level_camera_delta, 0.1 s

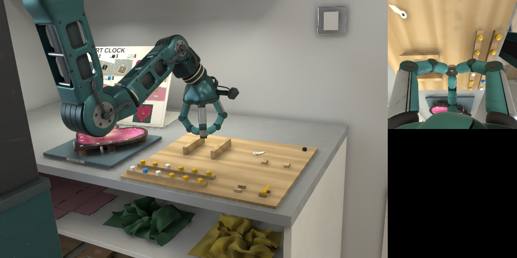R 2 364 1026, 0 100 -1, -87 0 -49, 19, tips 0 -19 135, 15 9 136, -15 9 136. Base. Camera 1314, -2 32 95, 100 7 0

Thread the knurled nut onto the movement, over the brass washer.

R447492533500478501485t500506496i492493493m508494494 B500500500
